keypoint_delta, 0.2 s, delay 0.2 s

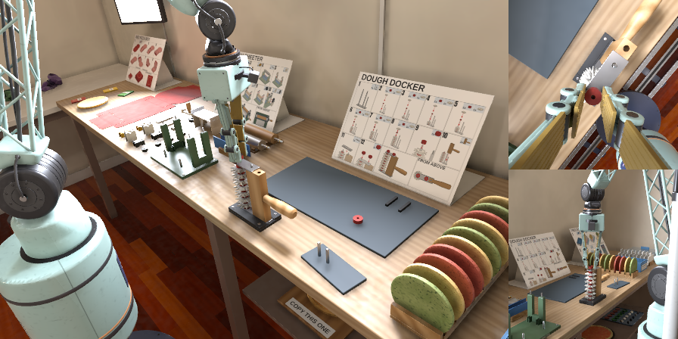R -106 472 930, 0 100 0, -39 0 -92, 25. Camera 672, -6 50 87, 99 13 0

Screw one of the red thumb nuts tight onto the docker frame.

R500502500513500476487500524
